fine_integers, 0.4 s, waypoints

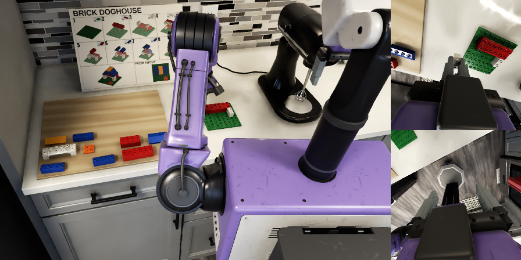R 361 -149 326, 0 0 -100, 0 -100 0, 94. L 530 179 74, -1 1 -100, 40 -92 -1, 14. Base. Camera -325 270 795, 72 -7 -69, -4 -100 7
36075,-14909,32626,31410,0,20,9400,53019,17939,7396,-30699,-6325,155,1449,0,0,0

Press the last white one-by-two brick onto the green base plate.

36069,-14964,32640,31415,-1,10,9400,55717,13082,4998,-31205,-3498,2,48,10,-3,-10
